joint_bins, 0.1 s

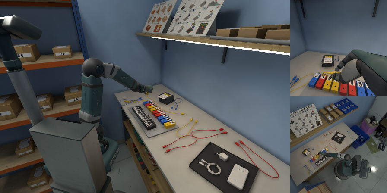R joints 19 7 122 -8 51, 609 -155 238, 60 28 -74, 53 -84 11, 2, tips 16 33 125, 16 56 126, 7 45 63. Torso joints 603. Base. Camera -438 -438 742, 86 25 -45, 26 -96 -3

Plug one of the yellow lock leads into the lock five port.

123 133 131 125 128 0 128 128 128 128 128 128 128 128 128 128 128 128 128
